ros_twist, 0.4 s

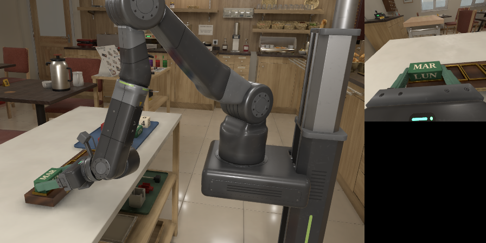R 573 240 56, 94 0 -34, 0 -100 1, 79. Base. Camera 86 878 464, 18 -93 -31, -98 -20 2

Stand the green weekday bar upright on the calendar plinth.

twist: {linear: {x: 0.000, y: -0.001, z: -0.010}, angular: {x: 0.00, y: 0.00, z: 0.00}}
gripper: {position: 0.092}
cmd_vel: {linear: {x: 0.000, y: 0.000}, angular: {z: 0.000}}
